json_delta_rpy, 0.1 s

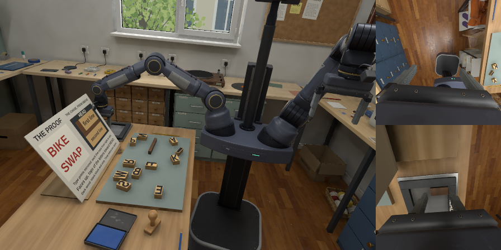R 229 -754 55, 0 0 -100, 23 -97 0, 54. L 443 218 415, 0 0 -100, 0 -100 0, 110. Base. Camera 1176 -52 667, -87 -21 -45, -28 96 8

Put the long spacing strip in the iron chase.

{"right": {"position": {"x": -5.1, "y": 16.1, "z": 8.9}, "rotation": {"roll": 0.0, "pitch": 0.0, "yaw": -0.2}, "grip": 0.26}}
